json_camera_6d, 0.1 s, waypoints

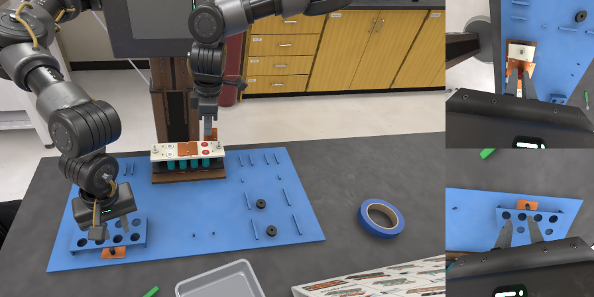R -240 183 635, -4 72 69, -90 28 -34, 31. L -41 -53 779, -4 72 69, 2 69 -72, 10. Base. Camera 662, 5 -72 -69
{"right": {"position": [-0.240, 0.183, 0.635], "rotation": [0.439, 0.637, -0.634, -0.897, 0.277, -0.343], "gripper": 0.031}, "left": {"position": [-0.041, -0.053, 0.779], "rotation": [0.999, 0.014, 0.046, 0.024, 0.691, -0.723], "gripper": 0.010}, "base": [0.000, 0.000, 0.000]}

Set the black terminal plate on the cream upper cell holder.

{"right": {"position": [-0.252, 0.202, 0.621], "rotation": [0.200, 0.679, -0.706, -0.979, 0.106, -0.176], "gripper": 0.031}, "left": {"position": [-0.049, -0.033, 0.795], "rotation": [0.989, -0.058, 0.133, 0.136, 0.690, -0.711], "gripper": 0.000}, "base": [0.000, 0.000, 0.000]}
